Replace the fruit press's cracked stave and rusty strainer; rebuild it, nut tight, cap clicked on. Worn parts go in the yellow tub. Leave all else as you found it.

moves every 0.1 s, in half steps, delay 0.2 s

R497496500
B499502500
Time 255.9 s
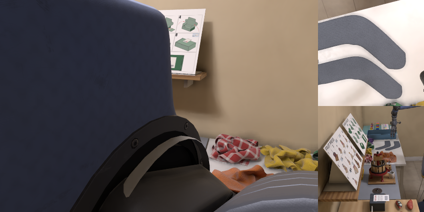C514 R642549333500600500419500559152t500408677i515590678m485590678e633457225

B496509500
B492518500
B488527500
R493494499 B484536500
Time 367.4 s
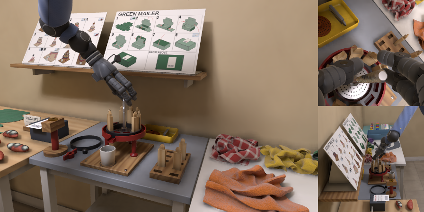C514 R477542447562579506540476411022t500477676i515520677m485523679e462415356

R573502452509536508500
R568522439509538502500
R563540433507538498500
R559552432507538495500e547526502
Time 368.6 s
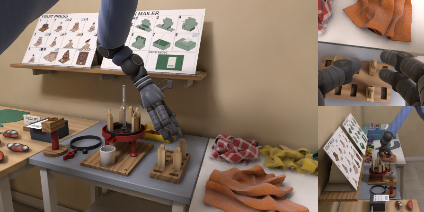C514 R518564411556579477468495406026t500475677i515523678m485523679e494428350

hold
hold
hold
hold
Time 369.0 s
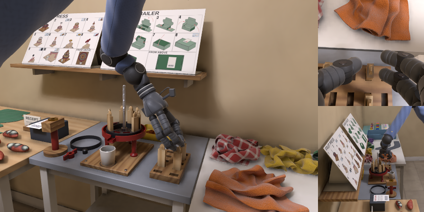C514 R518568410556579475465496406026t500475677i515524678m485524679e494430352

hold
R497496500
hold
R497496500
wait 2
R494512501e501508511
R493528499e505516519
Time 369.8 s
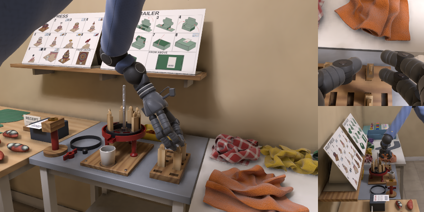C514 R518567410556579476465496406026t500475677i515524678m485524679e494430352

R493540499
R496542499
R496538499
R496528499
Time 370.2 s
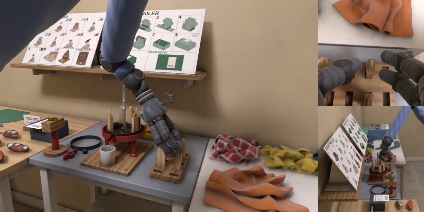C514 R518575410556579475465496406026t500475677i515524678m485524679e495434356

R496512499
hold
hold
Rt500505500i500495500m500494500
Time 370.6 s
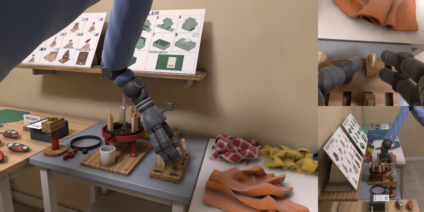C514 R518579410557579475465496406026t500475677i515524678m485524679e497436358

hold
Rt500505500i500495500m500494500
Rt500505500i500495500m500494499
Rt500505500i500495500m500494499
